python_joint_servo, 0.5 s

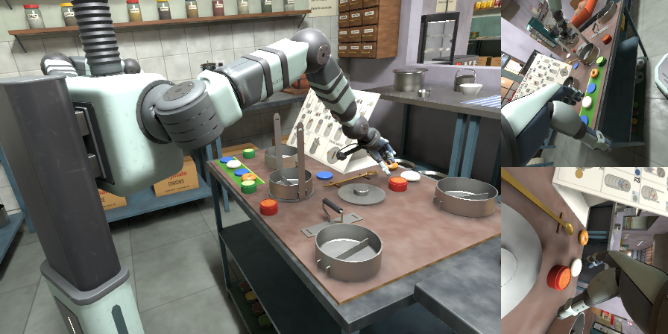R joints 113 19 4 75 14 13 -48, 654 -410 867, 12 -57 -82, 98 21 0, 81, tips 13 -11 103, 20 89 104, 6 90 105, -8 34 55. L joints 148 69 29 107 44 -35 -113, 440 308 977, 1 -1 -100, -38 93 -1, 81, tips 13 10 103, 18 -89 104, 3 -89 105, -11 -90 102. Torso joints 720. Base. Camera -303 -647 1268, 72 59 -37, 60 -79 -9
right.servo_j([1.968, 0.328, 0.063, 1.301, 0.251, 0.224, -0.842])
right.gripper.move(0.081)
right.move_thumb(0.013, -0.011, 0.103)
right.move_index(0.020, 0.089, 0.104)
right.move_middle(0.006, 0.090, 0.105)
right.move_ring(-0.008, 0.034, 0.055)
left.servo_j([2.575, 1.197, 0.510, 1.860, 0.769, -0.617, -1.968])
left.gripper.move(0.081)
left.move_thumb(0.013, 0.010, 0.103)
left.move_index(0.018, -0.089, 0.104)
left.move_middle(0.003, -0.089, 0.105)
left.move_ring(-0.011, -0.090, 0.102)
torso.move(0.720)
base.move(0.000, 0.000, 0.000)

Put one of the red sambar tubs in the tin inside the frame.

right.servo_j([1.859, 0.327, 0.041, 1.158, 0.181, 0.212, -0.896])
right.move_thumb(0.013, -0.010, 0.103)
right.move_middle(0.005, 0.090, 0.105)
right.move_ring(-0.008, 0.034, 0.056)
left.servo_j([2.576, 1.198, 0.510, 1.861, 0.770, -0.617, -1.968])
